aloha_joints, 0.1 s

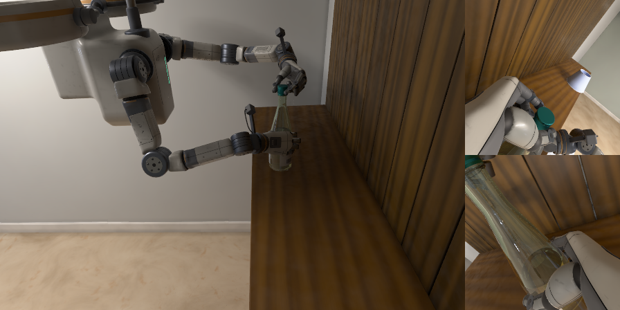R joints 8 16 -3 97 66 -50 23, 504 -78 114, 13 90 -42, 99 -14 2, 63, tips 16 5 125, 21 82 125, 5 85 125, -13 86 122, -27 84 110. L joints 75 20 -69 63 130 -54 10, 501 -100 287, -54 -73 -42, -81 59 0, 16, tips 15 -23 125, 15 -63 126, 6 -44 74, -10 -40 66, -22 -39 59. Torso joints 876. Camera 427 -1026 599, -9 86 -50, 100 7 -7
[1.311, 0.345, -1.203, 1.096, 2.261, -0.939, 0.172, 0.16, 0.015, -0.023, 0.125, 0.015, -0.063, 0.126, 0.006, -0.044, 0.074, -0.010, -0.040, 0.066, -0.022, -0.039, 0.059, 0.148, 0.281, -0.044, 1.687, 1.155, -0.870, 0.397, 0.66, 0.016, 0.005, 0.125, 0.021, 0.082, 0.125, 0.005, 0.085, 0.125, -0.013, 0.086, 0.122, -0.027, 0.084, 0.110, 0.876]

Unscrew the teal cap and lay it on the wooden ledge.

[1.317, 0.441, -1.279, 1.317, 2.153, -0.705, 0.390, 0.08, 0.016, -0.031, 0.123, 0.016, -0.057, 0.124, 0.006, -0.044, 0.074, -0.010, -0.040, 0.066, -0.021, -0.039, 0.059, 0.151, 0.281, -0.043, 1.677, 1.162, -0.872, 0.393, 0.51, 0.015, 0.055, 0.115, 0.020, 0.050, 0.117, 0.005, 0.066, 0.121, -0.012, 0.077, 0.121, -0.027, 0.081, 0.110, 0.876]
